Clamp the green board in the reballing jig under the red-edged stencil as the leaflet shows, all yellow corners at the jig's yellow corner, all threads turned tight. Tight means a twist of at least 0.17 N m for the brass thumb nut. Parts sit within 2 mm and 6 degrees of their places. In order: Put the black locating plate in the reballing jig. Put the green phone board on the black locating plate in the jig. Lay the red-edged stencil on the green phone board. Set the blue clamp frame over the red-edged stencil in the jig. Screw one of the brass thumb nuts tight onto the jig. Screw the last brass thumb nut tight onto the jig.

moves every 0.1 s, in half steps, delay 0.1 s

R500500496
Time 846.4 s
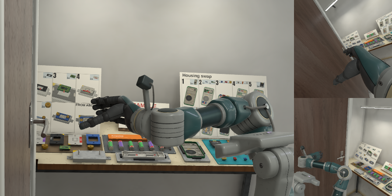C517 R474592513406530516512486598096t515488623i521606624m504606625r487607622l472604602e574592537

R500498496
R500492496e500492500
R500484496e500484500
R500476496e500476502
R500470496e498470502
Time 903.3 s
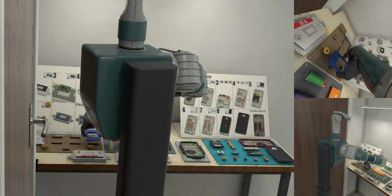C517 R457679699491594533403499475033t515512624i515578625m506544567r491540559l479539554e552607652

R491488436498420500500m500500497l500501498
R491492436498414500500m500501498r499501499
R489494438498414500500e450508507
R491496438498414500500e442500509
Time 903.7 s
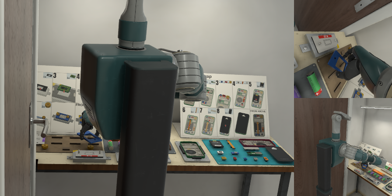C517 R456677686474594523433499426034t515513625i515578625m506544564r490541557l479541551e546610652

R491496440498414500500m500501499r500501499l500501499e434500509
R489498440500414500500e426500508
R489500444500422500500e428498506
R491502450498438498500
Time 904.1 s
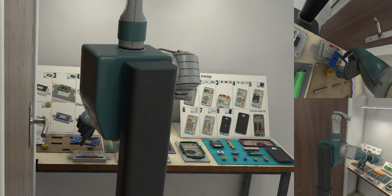C517 R453677673465594504489500401034t515513625i515578625m506545563r490542556l478542551e533609654

R493504460498458498500
R495506468500478498500
R498504478
R498502488
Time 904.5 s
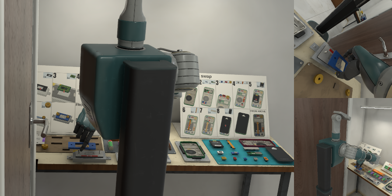C517 R452678665467594494515499401034t515513625i515578625m506545562r490542556l478542551e528610654

R498502494
hold
hold
hold
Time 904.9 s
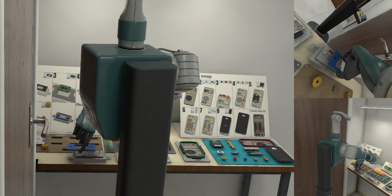C517 R452679664467594494515499401034t515513625i515578625m506545562r490542556l478542551e528610654

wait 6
R510498498
R522500500502500500500
R530500501
R530500501502502498500
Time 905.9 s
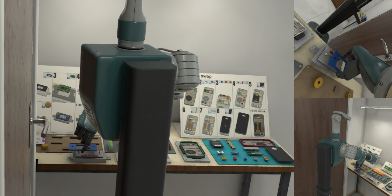C517 R455679665467594495515500401034t515513625i515578625m506545562r490542556l478542551e532610654

R524502499
R514504498
R506506498
R500506498
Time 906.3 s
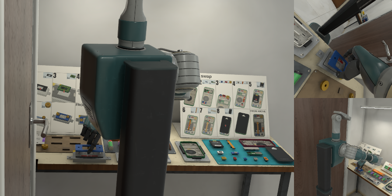C517 R459680665467594496514500401034t515513625i515578625m506545562r490542556l478542551e535611653

R500504498
R502502498
R500502500
hold
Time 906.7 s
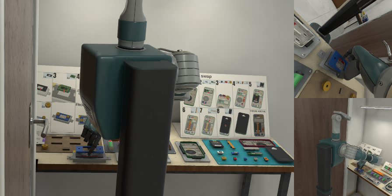C517 R460681665467594495514500401034t515513624i515578625m506545562r490542556l478542551e535611653

R496500496
R496500494
R498500494
R502502494
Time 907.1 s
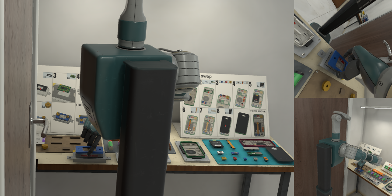C517 R459681665468594495514500401034t516513625i515578625m506545562r490542556l478542551e535611653

R502502496
R500502498
R500504498e494496502
R498506498t502519497r500501500
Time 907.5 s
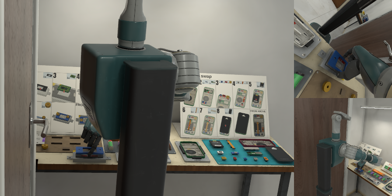C517 R460682665467594495514500401034t515512625i515578625m506545562r490542556l478542551e535611653

R498506498
R500508498
R500506498
hold
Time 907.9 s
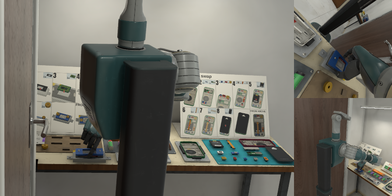C517 R459684665467594495514500401034t516513624i515578625m506545562r490543556l478542551e534611653

hold
Rt501509499i501491499
Rt500501500i500500501
Rt500499500i500501500
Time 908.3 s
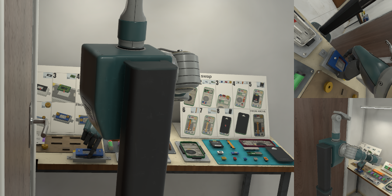C517 R459684665467594496514500401035t516512624i515578625m506545562r490543556l478542551e534612653

Rt500499500i500502500
R500496496t500498500i500502500
R500488496t500498500i500503500
R500476498t500495500i500506500m500499504r500498503l500499503
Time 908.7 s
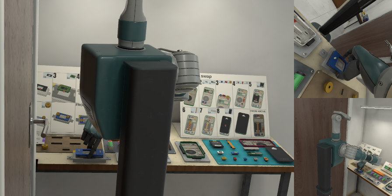C517 R460683665468594495514500401039t516510624i515581626m506545562r490543556l478542551e534611653

R498466498t500497500m500499506r500497504
R498464498t499499500m500500506r500498506l501498506
R498470498m500500506r500500504l501499503
R500482498m500499505r500500503l500500502
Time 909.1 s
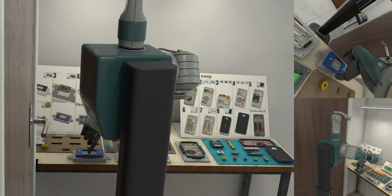C517 R459677665467594496514500401044t515507624i515586626m506545569r490540561l479540555e536609654

Rm500499504r500500502l500500502
Rm500499503r500500502
Rr500500502
Rr500500502l500500502
hold
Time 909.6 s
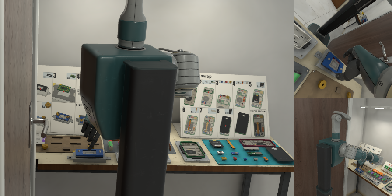C517 R460675665467594495514500401043t515507624i515586626m506543574r490540566l478539559e536608654

Ri500501500
Rt500496500i502506500m499501511
Rt500489500i505512500m499515534
Rt500483499i506514500m499537547
Rt500485499i506513499m501557537
